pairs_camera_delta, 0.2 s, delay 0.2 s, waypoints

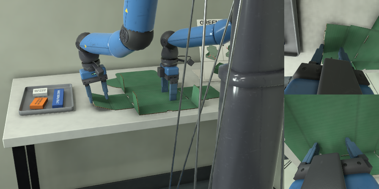R 110 -5 1446, 1 93 37, -27 -35 90, 88. L -171 11 1364, 15 90 40, 95 -24 20, 51. Base. Camera 537, 0 -93 -36

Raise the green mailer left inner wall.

R: position x=+0 y=+13 z=+5 rotation rx=+0.1 ry=+0.2 rz=+0.2 grip=-1 | L: position x=+25 y=-32 z=-2 rotation rx=+3.2 ry=+4.4 rz=-11.6 grip=-1 | base forward=+0 left=+0 turn_left=+0.0
